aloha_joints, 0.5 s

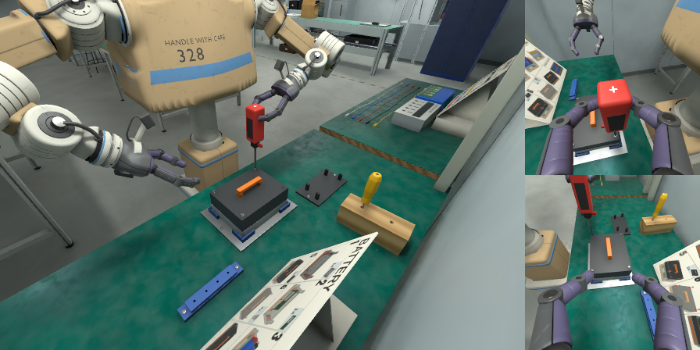R joints 44 75 -47 116 -56 24 140, 331 -251 252, 11 76 -64, 99 -14 0, 57, tips 0 -36 146, 0 37 147. L joints 46 37 -46 122 -63 7 150, 279 15 287, -13 -88 -46, -99 15 -1, 35, tips 0 28 146, 0 -23 144. Torso joints 598. Base. Camera 738 -422 578, -55 55 -63, 70 71 2
[0.796, 0.641, -0.810, 2.126, -1.096, 0.122, 2.614, 0.28, 0.000, 0.028, 0.146, 0.000, -0.023, 0.144, 0.767, 1.312, -0.815, 2.027, -0.985, 0.427, 2.437, 0.45, 0.000, -0.036, 0.146, 0.000, 0.037, 0.147, 0.598, 0.000, 0.000, 0.000]

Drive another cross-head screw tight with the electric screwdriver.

[0.759, 0.665, -0.787, 2.223, -1.066, 0.028, 2.698, 0.16, 0.000, -0.004, 0.133, 0.000, 0.015, 0.126, 0.765, 1.315, -0.814, 2.030, -0.983, 0.427, 2.438, 0.45, 0.000, -0.037, 0.146, 0.000, 0.037, 0.147, 0.598, 0.000, 0.000, 0.000]
